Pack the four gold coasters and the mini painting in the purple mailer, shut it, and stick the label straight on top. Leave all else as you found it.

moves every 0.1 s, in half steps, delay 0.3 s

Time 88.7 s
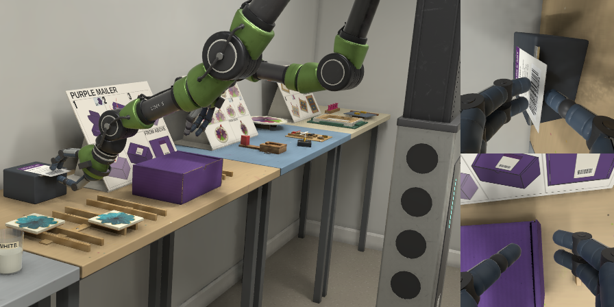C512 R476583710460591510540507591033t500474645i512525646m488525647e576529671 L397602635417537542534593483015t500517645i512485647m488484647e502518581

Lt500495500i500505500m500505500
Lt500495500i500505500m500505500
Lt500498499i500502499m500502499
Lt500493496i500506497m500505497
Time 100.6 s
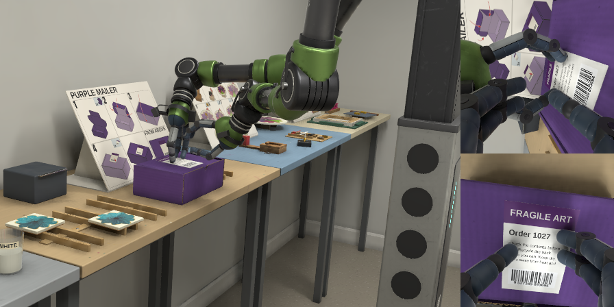C512 R467596679497600501524499597040t500471646i512528647m488528647e553522671 L479585673416537540534593485023t500521645i512480646m488480647e542531572

hold
R496498500500500504500t500500501m500502501 L512496480
R488490504502500508500 L520494459
R472486512505500513500 L515488428504496496500
R462488517508500516500 L497482405512492492500
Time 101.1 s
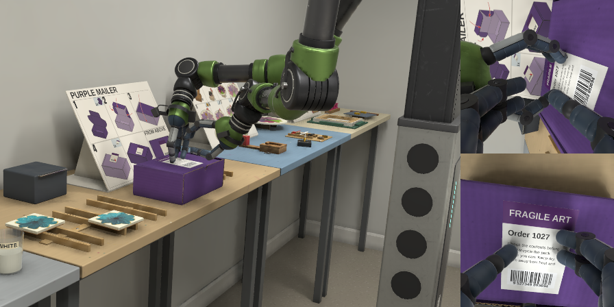C512 R467596680497600502524499597040t500471645i512528646m488528646e553522671 L479585673416537540534593485023t500521645i512480646m488480647e542531573

R465496515508500516500m500499500 L469474395518486487500
R478508509507500514500 L446470393521482483500
R489512505 L431468394524480481500
R498508501503500505500 L427468396524478481500
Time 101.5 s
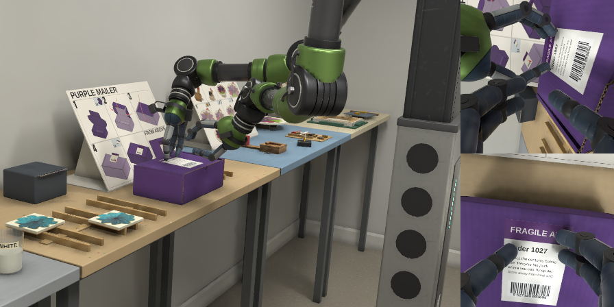C512 R462595682490599505524498597041t500470646i512528647m488529647e553522671 L480583661416539539538592489023t500521645i512480646m488480647e545532562

R505498497503500505500 L426468396524478481500
R514490493504500509500 L426470398524480481500
R546482479506500513500 L434474410521482483500
R575478462508500516500 L449476425518484487500
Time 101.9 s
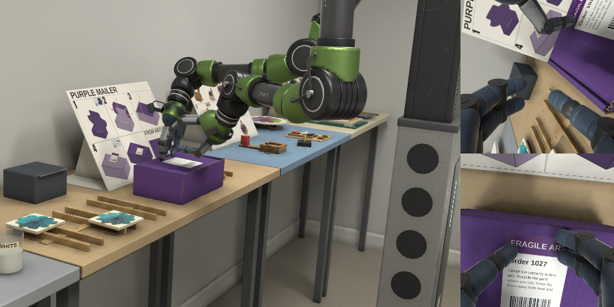C512 R459596683485599507524497597040t500471646i512528647m488528647e553521671 L470579645417543536547588504023t500521645i512480646m488480647e551532550

R592488456509500518500 L469482453
R587500459509500518500
R560516472507500514500
R534526483
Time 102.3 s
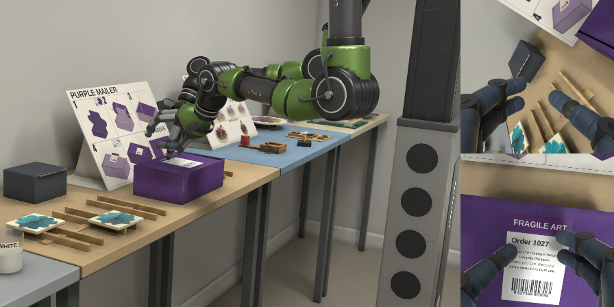C512 R467593679477597511524495597040t500470646i512527647m488528647e564527667 L458574628418548532556580522023t500521645i512480646m488480647e558531548

R513524494502500504500
hold
R504508498
Rm500499500
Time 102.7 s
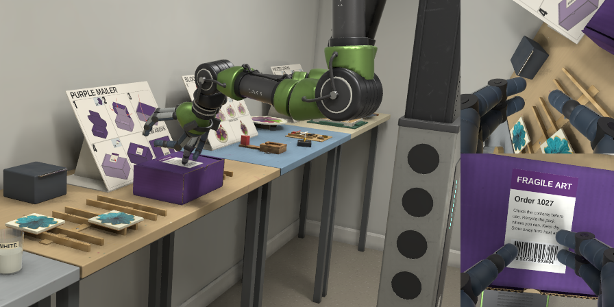C512 R476595675470594514525493597040t500470646i512527647m488528647e580531662 L457573626418548532556580524023t500521645i512480646m488480647e558531548

hold
hold
R512486496
R521464498
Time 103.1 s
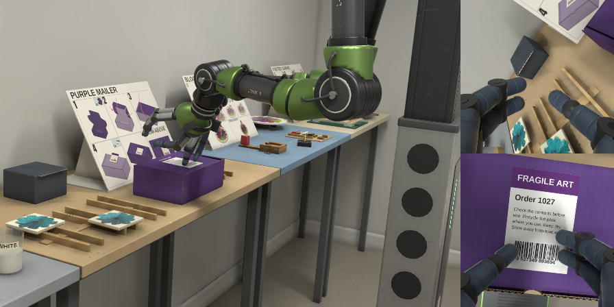C512 R476596674469594514525493597040t500471646i512527647m488529647e581531661 L457573626418548532555580524023t500521645i512480646m488480647e558531548

R539440519500502504500
R556430545499506507500
R572438576499510512500
R577448596497512513500
R579458608497514513500
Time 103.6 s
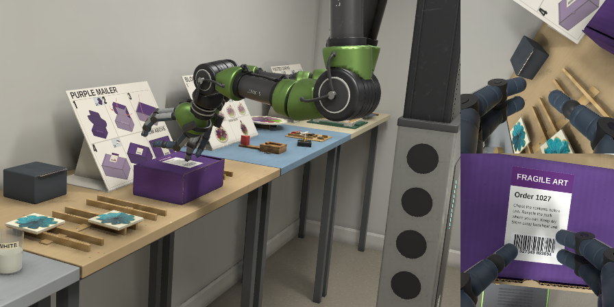C512 R479591675469594514525494597040t500471646i512527647m488528647e584532661 L456573626418548532556580524023t500521645i512480646m488480647e558531548

R578460611498514514500
R577462613498514514500
R577462609498514514500
R569466597499512512500
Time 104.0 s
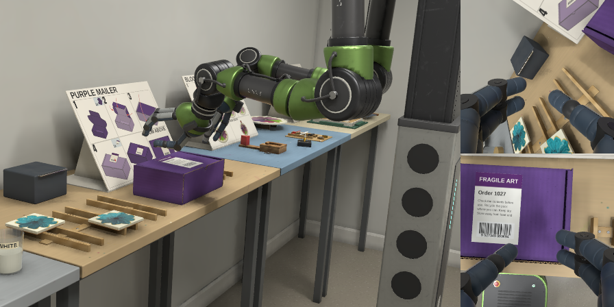C512 R490582687464592515531497595040t500471646i512527647m488528647e594532658 L457573626418548532555580524023t500521645i512480646m488480647e558531548

R557472579500510509500
R536482549500508504500
R519490524
hold
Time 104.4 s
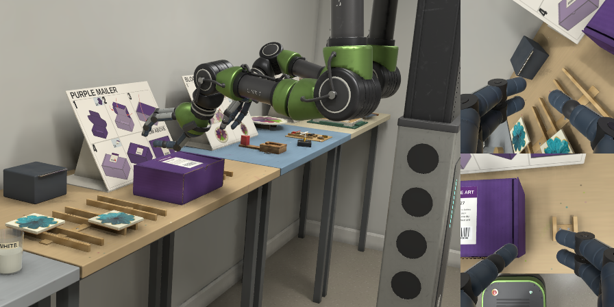C512 R503575709456588516539502592040t500471646i512527647m488528647e596532656 L457573626418548532556580524023t500521645i512480646m488480647e558531548

hold
hold
hold
hold
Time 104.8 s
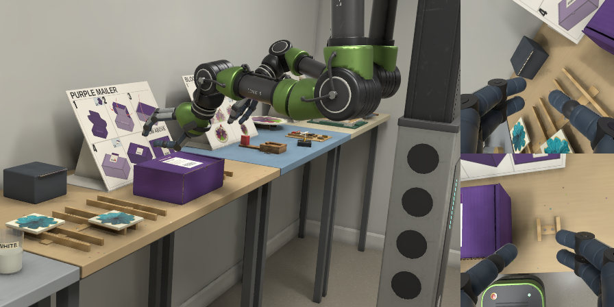C512 R508573715455588517542504591040t500471646i512527647m488528647e596532656 L457573626418548532556580524023t500521645i512480646m488480647e558531548

hold
hold
hold
hold
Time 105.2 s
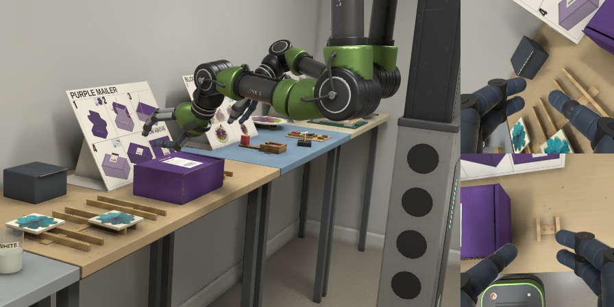C512 R508573715455588518542503591040t500471646i512527647m488528647e596532656 L457573626418548532555580524023t500521645i512480646m488480647e558531548

hold
hold
hold
hold
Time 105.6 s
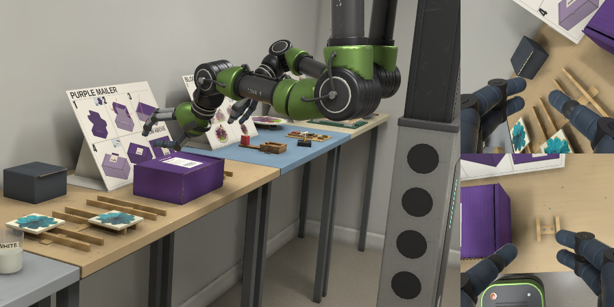C512 R508573715455588518542503591040t500471646i512527647m488528647e596532656 L457573626418548532555580524023t500521645i512480646m488480647e558531548

done
